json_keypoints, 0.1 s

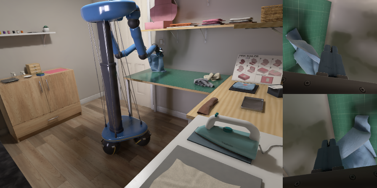R 708 -118 1040, 78 0 -63, -63 0 -78, 3. L 673 125 1069, 78 0 -63, 63 1 78, 2. Base. Camera -1194 -1401 1380, 70 62 -36, 65 -76 -6
{"right": {"points": [614.4, -118.7, 1115.7, 714.9, -118.4, 1049.1, 700.2, -118.5, 1031.1]}, "left": {"points": [579.9, 125.0, 1144.7, 680.0, 125.5, 1077.6, 666.2, 125.4, 1060.6]}, "base": [0.0, 0.0, 0.000]}

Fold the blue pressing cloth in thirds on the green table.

{"right": {"points": [597.9, -118.7, 1099.5, 695.0, -118.4, 1027.8, 677.5, -118.5, 1008.7]}, "left": {"points": [559.4, 125.0, 1126.4, 654.6, 125.5, 1052.7, 641.0, 125.4, 1037.9]}, "base": [0.0, 0.1, 0.000]}
